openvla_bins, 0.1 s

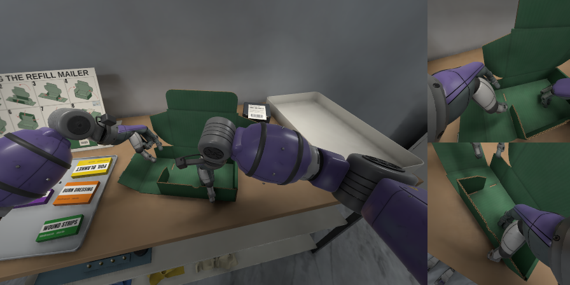R -18 141 507, 10 92 37, -29 -33 90, 69, tips 15 5 124, 21 89 124, 4 89 125, -13 90 121. L -182 33 535, 54 72 44, -10 58 -81, 26, tips 15 -18 124, 15 -75 125, 6 -44 74, -10 -40 66. Base. Head -4 42. Camera 474, 0 -74 -67

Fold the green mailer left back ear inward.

128 128 128 128 128 128 209 128 128 128 128 128 128 128 128 128 128 128 128 114 129 138 134 128 128 69 128 128 128 128 128 128 128 128 128 128 128 128 128 128 128 128 128
